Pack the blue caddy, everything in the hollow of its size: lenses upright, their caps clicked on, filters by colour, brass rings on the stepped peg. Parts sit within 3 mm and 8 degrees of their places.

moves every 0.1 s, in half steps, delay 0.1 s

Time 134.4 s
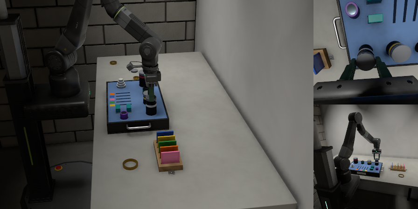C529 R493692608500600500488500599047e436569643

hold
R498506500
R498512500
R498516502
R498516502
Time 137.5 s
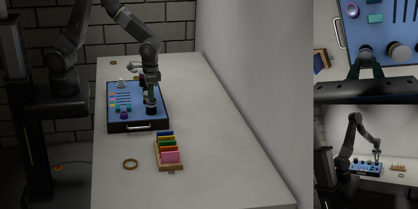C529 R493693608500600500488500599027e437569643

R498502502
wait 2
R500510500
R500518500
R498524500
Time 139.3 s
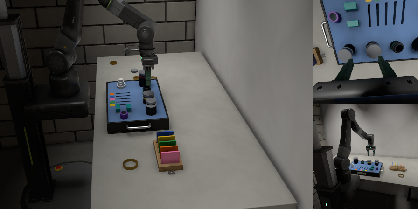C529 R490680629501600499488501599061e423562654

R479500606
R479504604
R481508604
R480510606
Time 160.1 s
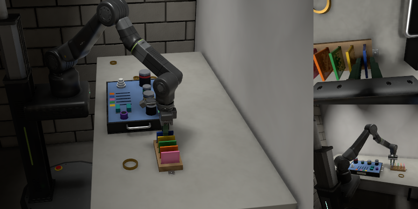C529 R508711561500600500488500599020e457596613

R498498502500500500480
hold
hold
hold
hold
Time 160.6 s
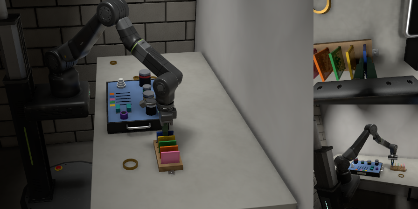C529 R508711561500600500488500599005e457596613

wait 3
R500480502
R498462502
R495440505
R491424514
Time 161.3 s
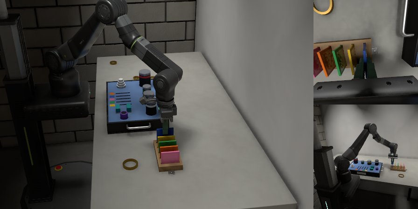C529 R508704561500600500488500599005e454592615

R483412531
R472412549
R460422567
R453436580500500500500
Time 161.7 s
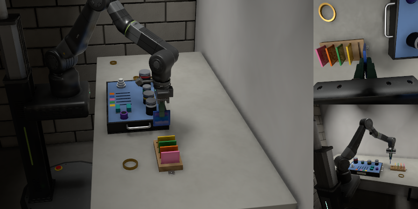C529 R502686571500600500488500599005e444579624

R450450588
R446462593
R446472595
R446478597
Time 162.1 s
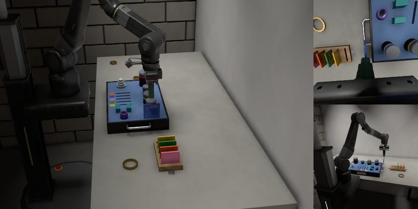C529 R493678588500600499488501599000e434570634

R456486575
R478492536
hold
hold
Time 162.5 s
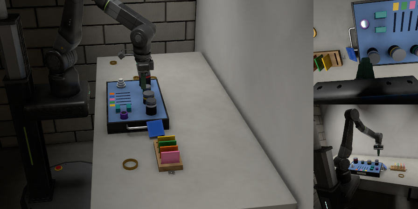C529 R486676600500600499488501599000e424563643

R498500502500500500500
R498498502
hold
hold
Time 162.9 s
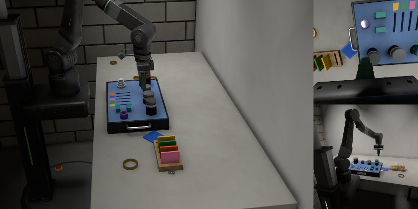C529 R486676600500600500488500599000e424563643

R504512489500510500540
R511526474500520500540
R520538461500532500540
R524542454500544500540
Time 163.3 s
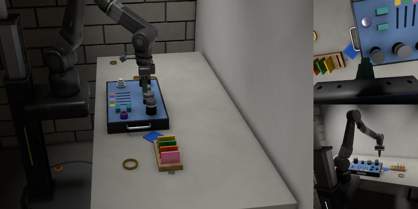C529 R489681595500600500502500600010e429566639

R524542452500550500540
R521540455500550500540
R519542459498548500532
R518546461498550498500
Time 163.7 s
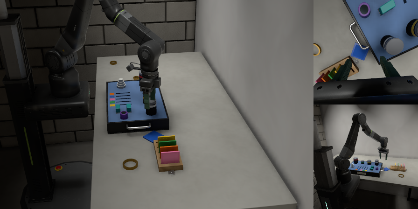C529 R494690585499600500538500592082e439573631

R517554465500550498500
R515562468500546500500
R511570478500534500500
R507572487500522500500
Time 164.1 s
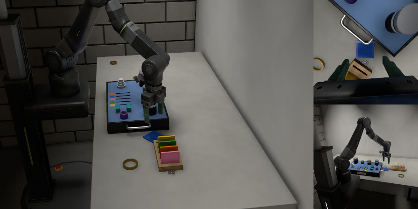C529 R497704578499600501566500575082e448582624

R501562496
R498546500498502498500
R498524502
hold
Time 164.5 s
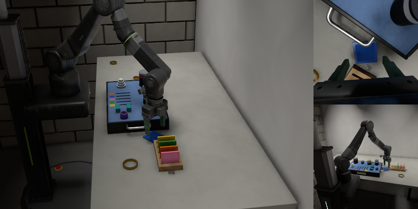C529 R498715577500600500570500572082e453587621

R498498502
hold
R498500502
R498510502
R497522504
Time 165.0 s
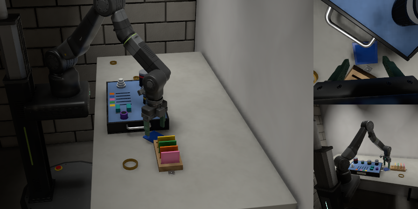C529 R498715577500600500569500572082e453588621

R495530505
R495530505500500502500
R497526504
R498522502
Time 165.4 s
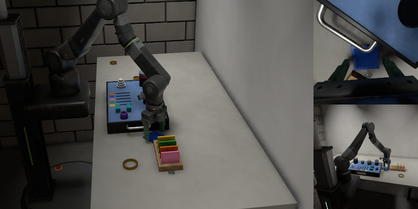C529 R497723577499600500569500572082e456592619

R498512502
hold
R498498502
R498498502500500498479
hold
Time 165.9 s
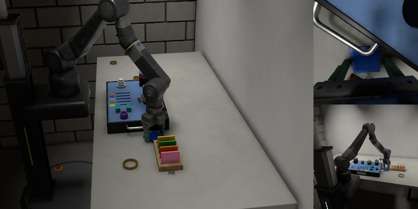C529 R497724577499600500569500572082e457593619

hold
hold
hold
hold
R498486500
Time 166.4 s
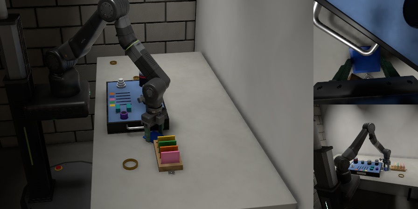C529 R497724577500600500569500572069e457593619

R500474500
R500472500500504500500
R504478501500508500500
R516486501500520500500
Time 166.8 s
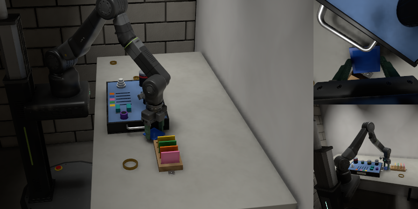C529 R498720577500600500572500570069e455590620

R532492502500532500500
R550496504500540500500
R567494503498544500500
R580488506498542500500
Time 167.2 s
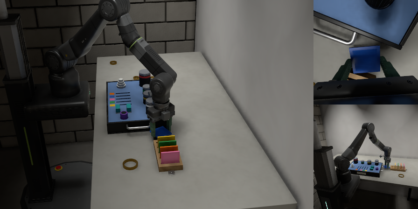C529 R508718577500600500588500547069e459594621

R589486512500540500500
R591492512500538500500
R589504514500534498500
R579516514500526498500
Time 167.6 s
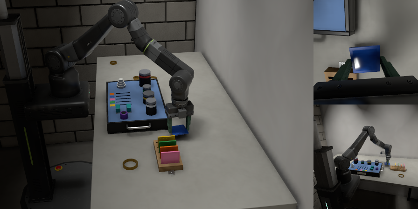C529 R526717579499600500597501523069e466600623

R567524514500518498500
R549526510
R529522508
R513514505498500500500
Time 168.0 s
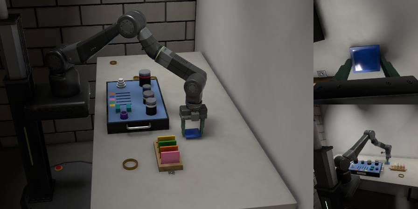C529 R539723582500600500599500512069e474612624

R504508501498502500513
hold
R498506500500500500500
hold
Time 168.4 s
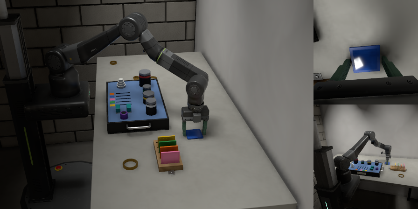C529 R541725582500600500599500512082e476615624

R496498501498500500500
R497494504490500498500
R497490505482500498500
R496486509470500498500
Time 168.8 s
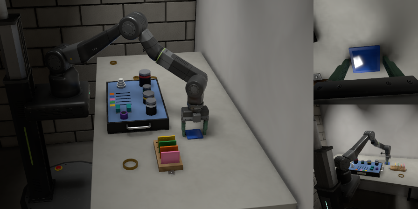C529 R541724582500600496599500512082e476614625

R496488511458500496500
R496490511448500494500
R495492513446500493500
R497494516446498493500
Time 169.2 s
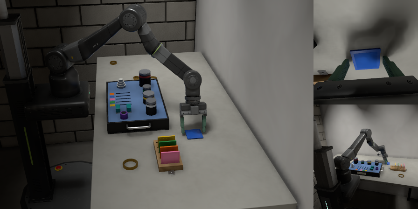C529 R540722584504591460599501511082e476607637

R497498514450498494500
R498500512458500494500
R498500510466500495500
R499498506480500496500
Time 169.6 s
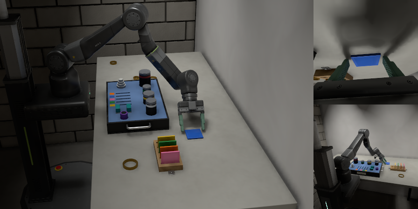C529 R540722587507574433599501512082e478610643

R500498502492500498500
hold
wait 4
R498496500
hold
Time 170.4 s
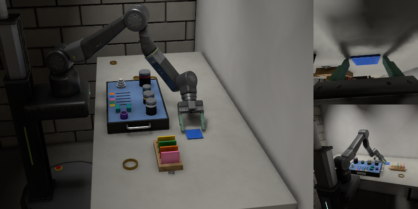C529 R540722587508572431599500512082e479611644

R498498500
hold
hold
R500500502
R500504502500500500479
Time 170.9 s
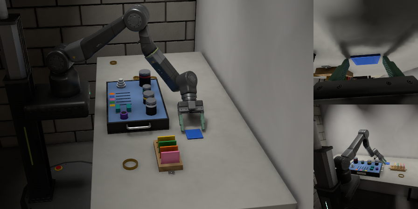C529 R540722587508572431599500512082e479611644

hold
hold
hold
hold
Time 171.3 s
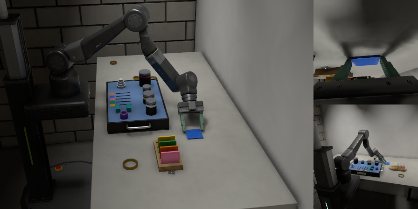C529 R540723587508572431599500512069e479611644

hold
hold
R498498502500500500490
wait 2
R498484502
R498466502
R498440502506500501500
R499420504512500500500
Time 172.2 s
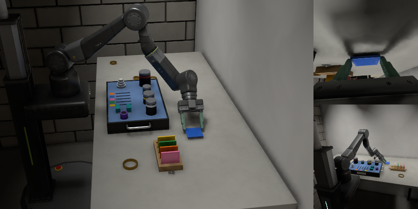C529 R540720587508572431599500512069e478609644

R497410505518500502500
R494408507524500503500
R492406511530500504500
R484408517532500504500
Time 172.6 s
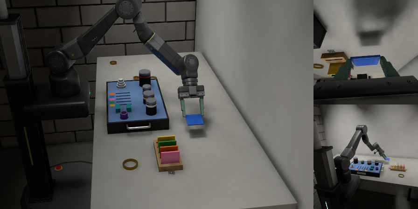C529 R539699588507582443599500512069e466593645

R472414525534500505500
R459422532536500505500
R444434544538500506500
R432450554540500506500
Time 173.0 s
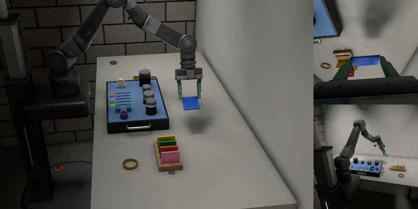C529 R534683593505593463599500513069e457584645

R423470558540500506500
R416484561542502506500
R414494562542502506500
R414498562542500506500
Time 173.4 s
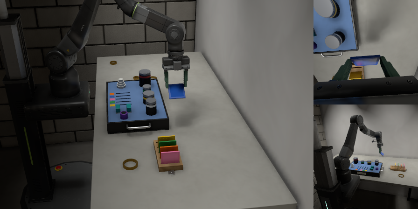C529 R517676607501600496599500513069e441572644

R414500562541500508500
R414498564541500508500
R412498562542500506500
R412498562540500506500
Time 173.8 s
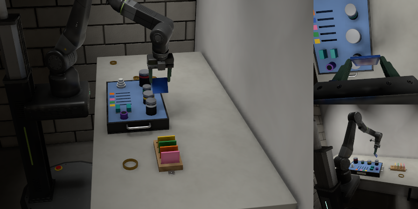C529 R501675619497597522599500513069e434568644

R412496560537500508500
R412496560537500508500
R412496560535500507500
R413498558533500507500
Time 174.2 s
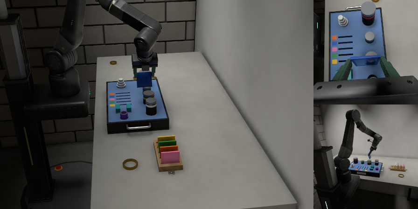C529 R481674633494585552599499513069e424564643

R415508558529500506500
R419520555525500505500
R429538547520500504500
R444558534512500502500
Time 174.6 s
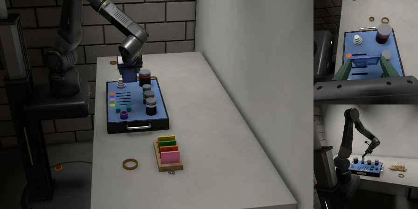C529 R464677645491573568599499513069e422563642

R465570520505500503500
R483570511
R493556505
R498538502
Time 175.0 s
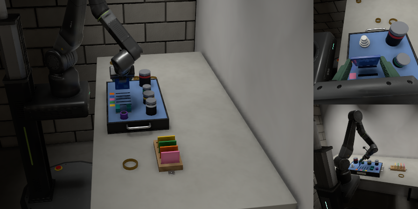C529 R458691649490569572599500513069e432568636

R498518500
hold
R498500502
hold
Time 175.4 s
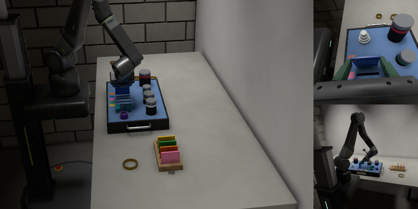C529 R458695649490570571599500513069e434570635

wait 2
R500502502
R502506502
R502508502
R500506502
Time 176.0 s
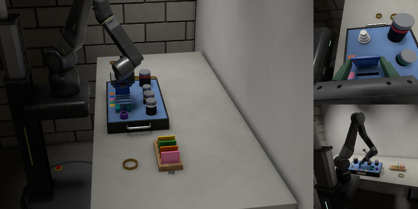C529 R458696649490570571599501513069e436570635

R500502502
hold
hold
hold
R498502502
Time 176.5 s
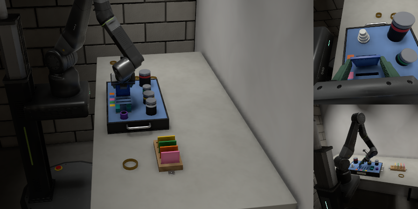C529 R459697649490570571599500513069e436571635

R498506502
R498508502
R498508502
hold
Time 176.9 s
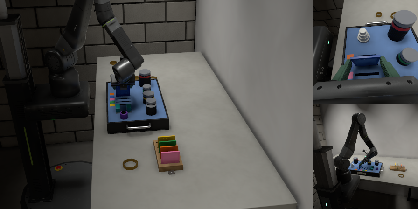C529 R458698649490570571599500513069e437571634

hold
hold
R500510502
R500520502
R498524500
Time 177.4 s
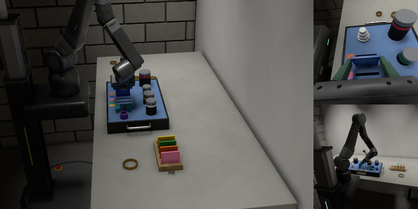C529 R458700650490570571599500513069e440573633

R498526500
R498526502
R498522502
R498516502
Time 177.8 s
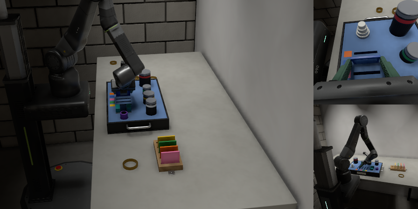C529 R458705649490570571599500513069e443576631

R498508502500500498513
R500504502
hold
hold
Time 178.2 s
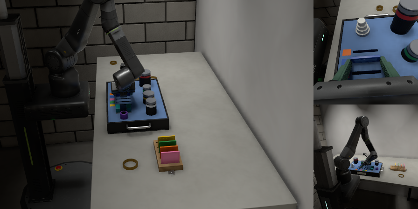C529 R458708649491569572599500513069e445578630

hold
R498498502
hold
hold
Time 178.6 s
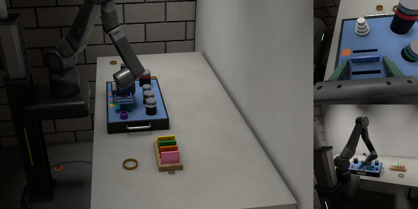C529 R458708650491569571599500513082e445578630

hold
R500478492
R502454482498498500460
R502428472496492497460
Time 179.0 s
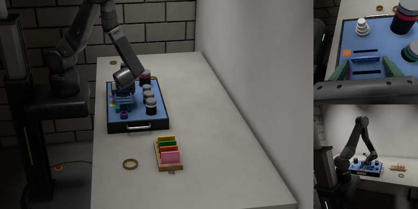C529 R459705648491569571599500513082e441575631

R504412460493484493460
R514416440491472486500
R528432424487464483460
R541454410484458480474
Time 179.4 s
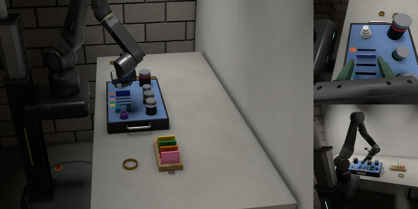C529 R461688637486574565596494528042e429567636

R546474403484454478500
R548492404484452478500
R550500404482452478500
R549504408482452478500
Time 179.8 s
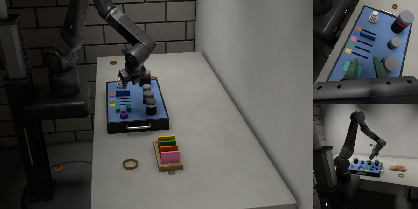C529 R470683619479583552582486556026e432569634

R549504410482452478500
R551504410480452476500
R551504408480454476500
R554504407482454476500
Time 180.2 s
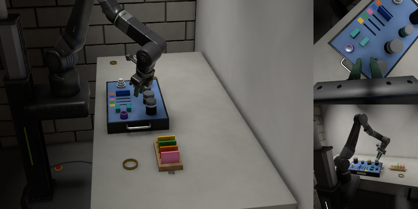C529 R482683596480593530550484585020e439574629

R556504405482452476500
R556504403482452478500
R557504401482454478500
R559508400482458478500
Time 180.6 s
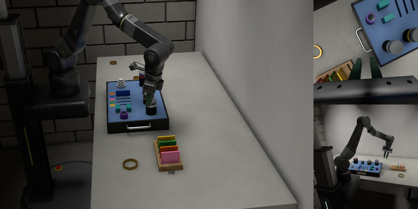C529 R493684578487598514520489597020e443578624

R559516402484462480500
R552540415489472485500
R543560431494482491500
R524566460
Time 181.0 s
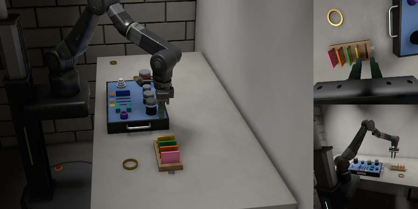C529 R506690556498600501490499600020e451590613

R509556487
R500532500498500498500
hold
hold
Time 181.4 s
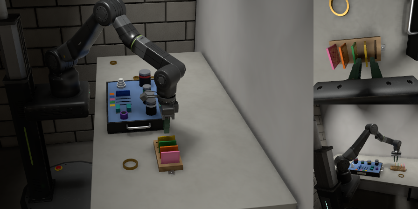C529 R509700552500600500488500599020e454595611

R498498502
R498500502
R498514502
R498530502
